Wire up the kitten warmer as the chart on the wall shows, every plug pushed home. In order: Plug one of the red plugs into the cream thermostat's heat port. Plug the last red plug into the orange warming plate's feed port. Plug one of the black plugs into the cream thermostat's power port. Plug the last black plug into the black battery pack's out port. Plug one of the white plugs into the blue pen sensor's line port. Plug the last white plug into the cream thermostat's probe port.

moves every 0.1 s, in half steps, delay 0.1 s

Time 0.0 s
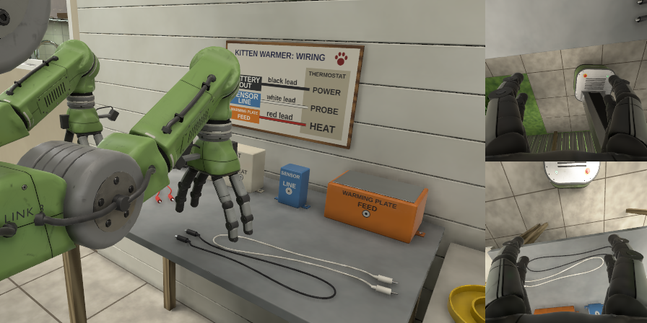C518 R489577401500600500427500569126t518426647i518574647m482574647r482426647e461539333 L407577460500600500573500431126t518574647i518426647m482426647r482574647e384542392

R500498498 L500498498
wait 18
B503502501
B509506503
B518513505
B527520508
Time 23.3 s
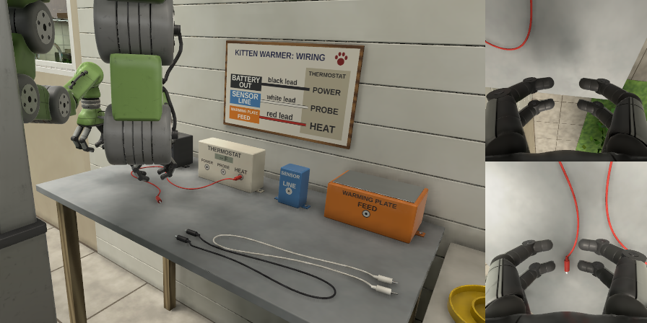C518 R433604518493599513589500547034t518474631i518525630m482525630r482475630e452551435 L374594552500600500450500413034t518525631i518475631m482475631r482525630e377542476

R504522489e502498489
R509538484500502500500e505514485 Le500494500
R512552479t500502500i500496500m500496500r500504500
R509548484500502502500t500502500
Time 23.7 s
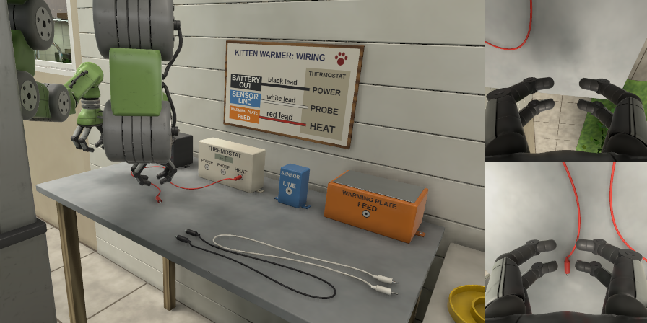C518 R434609517494599513589500546025t518480630i518521630m482521630r482479630e452552433 L374594552500600500450500413034t518525631i518475631m482475631r482525630e377541476

R506544489
R505530493t500500499i500497499m500497499r500503499
R501518496502500500500t500503498i500492497m500492497r500508497
Rt500499500i500499500m500499500r500501500
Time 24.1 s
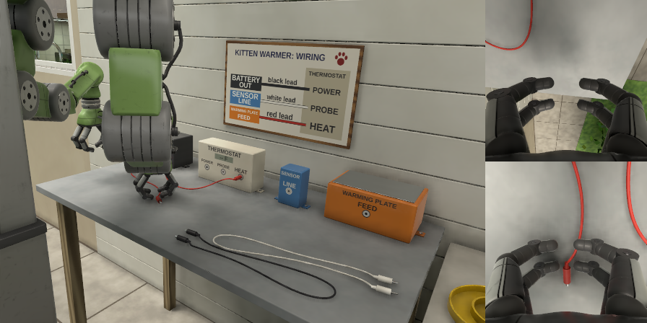C518 R436618514493599513589501545020t518482630i518518630m482518630r482482630e453556430 L374594552500600500450500413034t518525631i518475631m482475631r482525630e377541476

Rt500503500i500496499m500496499r500504499
Rt500500502i500504502m500505503r500495503
Rt500504501i500497501m500498502r500502502
Rt500504501
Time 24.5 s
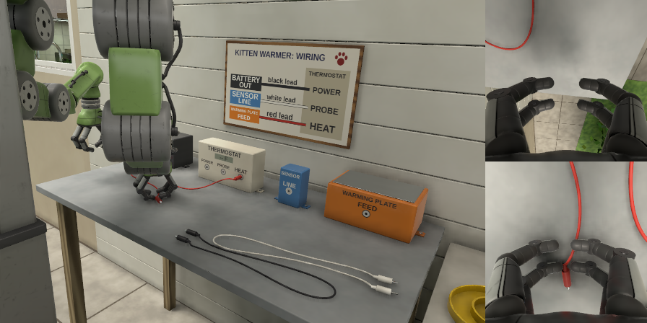C518 R435619514493599513589500545015t518483630i518514629m482514628r482487628e453556430 L374594552500600500450500413034t518525631i518475631m482475631r482525630e377541476

Rt500505501i500496501m500497502r500503502
Rt500505500i500495500m500496501r500504501
Rt500504500i500495500m500496501r500504501
Rt500504500i500495500m500496501r500504501
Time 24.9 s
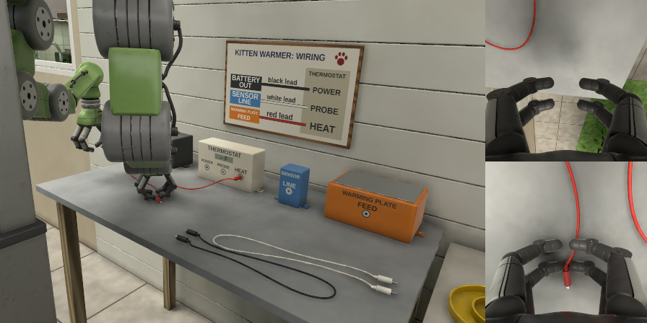C518 R435619514493599513589500545007t518488631i518511631m482511630r482489630e453556430 L374594552500600500450500413034t518525631i518475631m482475631r482525630e377541476

R502504498t500504500i500495500m500496501r500499501
Rt500504500i500495500m500498500r500499500
Rt500504500i500495500m500501500
Rt500505499i500494499m500501500
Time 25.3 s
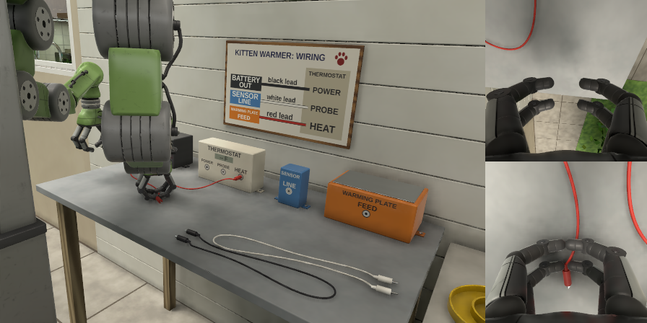C518 R436619515493599513589500545000t518493631i518506631m482509631r482489630e453556430 L374594552500600500450500413034t518525631i518475631m482475631r482525630e377541476

Rt500505499i500494499
Rt500506499r500499501
Rt500503497i500494496m500498499r500502499
Rt500509493i500486490m500489495r500510495
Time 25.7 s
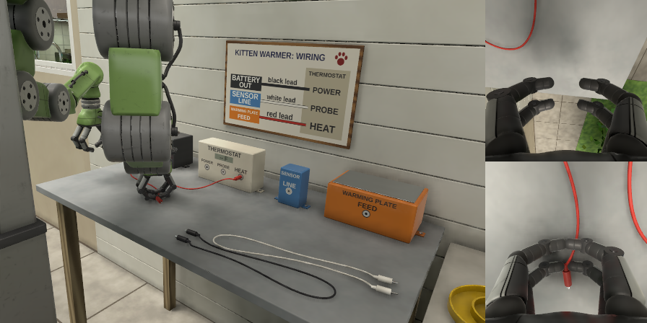C518 R435619515493599513589500545000t518494633i518506633m482510630r482489630e453556430 L374594552500600500450500413034t518525631i518475631m482475631r482525630e377541476

R500500498t500515488i500478483m500481489r500519489
R499494496t500518485i500473478m500477484r500523484
R500484498r500522485
R502470498i500474479
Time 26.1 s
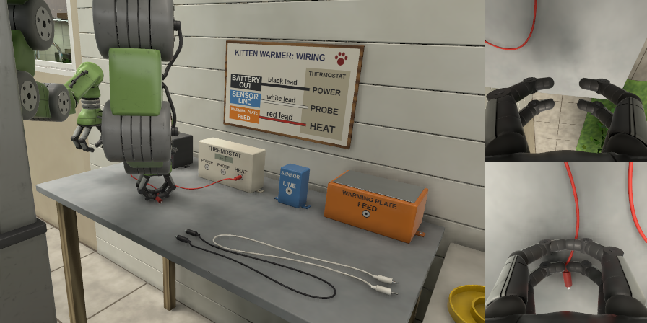C518 R435619514493599513589500545000t518495632i518505631m482507629r482491629e453556430 L374594553500600500450500413034t518525631i518475631m482475631r482525630e377541476

R502466498t500517486m500479485
R500472498
R500482498
hold
